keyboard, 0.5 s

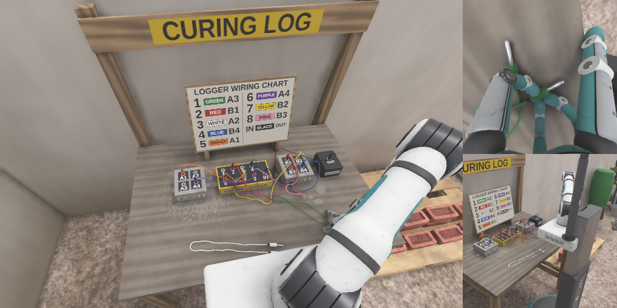R 465 977 351, 0 100 1, -91 0 -41, 13, tips 0 -15 129, 101 -33 139, 9 12 130, -8 12 130, -107 -35 135. Base. Camera 976, 0 76 65, 100 0 0

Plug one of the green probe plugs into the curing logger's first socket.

> a1 thumb 0 -1 2 index 11 -3 -9 middle 1 1 2 ring -1 1 1 little -9 -3 -8
